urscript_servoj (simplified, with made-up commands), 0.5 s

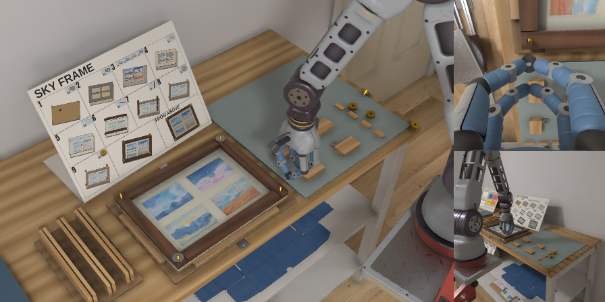R joints -14 20 136 -1 24 24, 645 87 889, 0 -1 -100, 99 -17 0, 9, tips 19 -11 146, 18 14 146, -18 6 145, -18 -6 145. Torso joints 403. Base. Camera 155 914 1919, 45 -53 -72, -76 -65 0
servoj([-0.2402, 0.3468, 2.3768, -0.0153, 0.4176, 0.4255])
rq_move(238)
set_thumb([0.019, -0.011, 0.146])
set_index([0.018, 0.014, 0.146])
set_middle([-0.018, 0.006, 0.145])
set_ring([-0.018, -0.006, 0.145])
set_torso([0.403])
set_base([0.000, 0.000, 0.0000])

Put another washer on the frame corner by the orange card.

servoj([-0.2627, 0.3541, 2.3641, 0.0018, 0.4219, 0.4329])
rq_move(255)
set_thumb([0.019, -0.003, 0.143])
set_index([0.018, 0.001, 0.142])
set_middle([-0.018, -0.004, 0.141])
set_ring([-0.018, 0.004, 0.141])
set_base([0.000, 0.000, 0.0001])
